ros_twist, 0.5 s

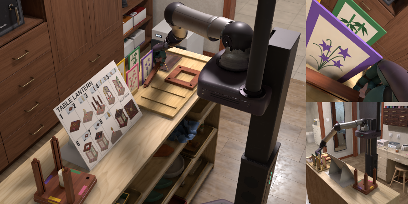R 591 -379 924, 0 -1 -100, 100 1 0, 9, tips 15 28 124, 15 62 125, 6 44 69, -10 41 61, -21 40 56. Base. Camera -349 1366 2148, 39 -70 -60, -87 -49 0

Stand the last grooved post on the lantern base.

twist: {linear: {x: 0.001, y: 0.006, z: 0.180}, angular: {x: -0.44, y: 0.00, z: 0.00}}
gripper: {position: 0.000}
thumb: {thumb_x: 0.000, thumb_y: 0.000, thumb_z: 0.000}
index: {index_x: 0.000, index_y: 0.000, index_z: 0.000}
middle: {middle_x: 0.000, middle_y: 0.000, middle_z: 0.000}
ring: {ring_x: 0.000, ring_y: 0.000, ring_z: 0.000}
little: {little_x: 0.000, little_y: 0.000, little_z: 0.000}
cmd_vel: {linear: {x: 0.000, y: 0.000}, angular: {z: 0.000}}
